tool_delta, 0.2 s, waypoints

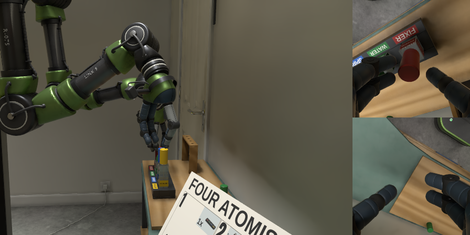R -37 178 756, 0 100 0, -68 0 74, 33, tips 0 -26 145, 12 24 146, -12 24 146. L -55 305 1178, 7 99 -10, 45 6 89, 35, tips 0 26 145, 12 -26 146, -12 -26 147. Base. Camera 1251, 0 16 99, 100 -3 0

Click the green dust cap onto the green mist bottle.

R458507519500498510505t500498500i500503500m500503500 L510509462500500500499t500500500i500500500m500500500 B500500500
